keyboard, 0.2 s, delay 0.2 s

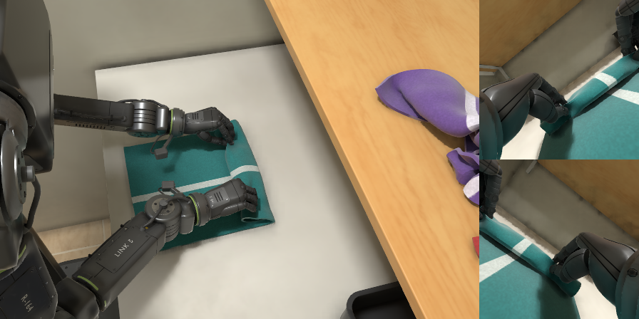R 48 817 504, 57 75 33, 71 -66 26, 1, tips 15 29 103, 18 43 106, 2 43 108, -11 38 102, -24 40 92. L 6 817 654, 66 75 1, -74 66 -13, 0, tips 12 -28 104, 18 -40 105, 3 -40 106, -10 -38 102, -24 -40 92. Base. Camera 851, 3 81 59, 100 -4 0

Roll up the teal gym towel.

R> a6 f1 s2 x1 L> a7 f1 s2
